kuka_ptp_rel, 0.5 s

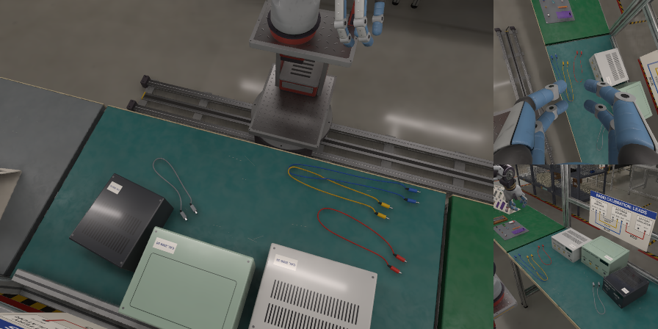R joints -22 -17 121 18 50 28, 529 204 597, 33 39 -86, 93 -29 23, 26, tips 18 -21 147, 18 21 147, -18 21 147, -18 -21 147. Torso joints 564. Base. Camera 1059 168 1092, -37 -17 -91, -31 95 -6

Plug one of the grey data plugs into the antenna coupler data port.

PTP_REL {A1 0.12, A2 -0.03, A3 0.00, A4 0.10, A5 0.05, A6 -0.14}
GRIP(25.6)
SET_base({forward 0.0, left -23.5, turn_left 0.00})
